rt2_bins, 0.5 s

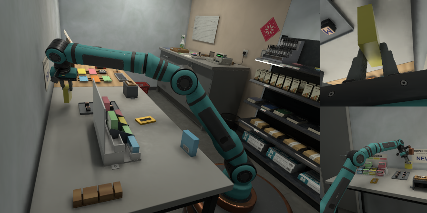R 931 -395 103, -6 -46 -88, 99 -12 0, 24. Base. Camera 832 675 453, -34 -86 -38, -94 32 11

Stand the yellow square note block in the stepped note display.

0 88 154 197 128 127 129 212 128 128 128
